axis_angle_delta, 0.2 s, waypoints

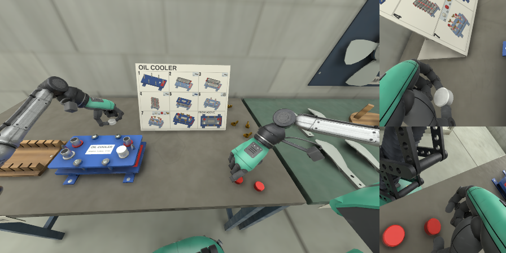R 287 -257 885, 0 0 -100, -29 96 0, 28, tips 16 17 107, 16 76 107, 7 44 74, -10 40 66, -21 39 59. L 643 189 906, 1 0 -100, -44 90 0, 14, tips 17 -25 108, 18 -64 109, 7 -44 63, -10 -41 57, -21 -40 52. Base. Head -15 36. Camera 140 -23 1298, 70 -21 -68, -26 -97 3

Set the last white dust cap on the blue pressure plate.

right position: 0.0 0.0 0.0; gripper: 2.8; thumb: 0.0 0.0 0.0; index: 0.0 0.0 0.0; middle: 0.0 0.0 0.0; ring: 0.0 0.0 0.0; little: -0.1 0.0 0.0
left position: -3.4 2.0 5.4; rotation: 0.33 0.31 -0.89 0.8; gripper: 0.1; thumb: -0.1 -0.5 -0.3; index: 0.2 1.1 -0.5; middle: 0.0 0.0 0.0; ring: 0.0 -0.2 -0.1; little: 0.0 0.0 0.0
base: 0.0 0.0 0.0
